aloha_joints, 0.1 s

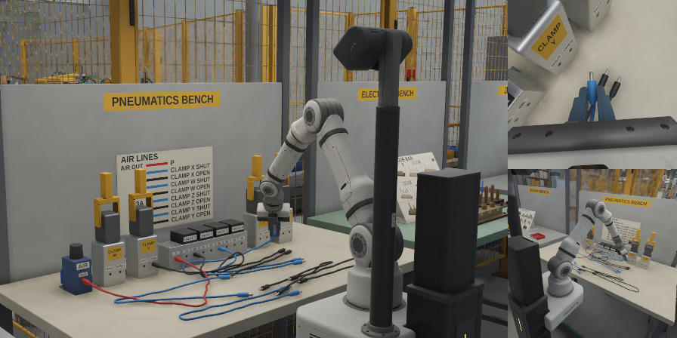R joints 12 33 104 -45 25 73, 654 -196 82, 34 -38 -86, -74 -68 1, 12. Torso joints 479. Base. Camera -955 1321 633, 74 -65 -15, -66 -75 0
[0.213, 0.569, 1.808, -0.780, 0.439, 1.274, 0.11, 0.479, 0.000, 0.000, 0.000]

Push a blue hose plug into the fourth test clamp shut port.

[0.296, 0.562, 1.824, -0.650, 0.316, 0.943, 0.00, 0.479, 0.000, 0.000, 0.000]
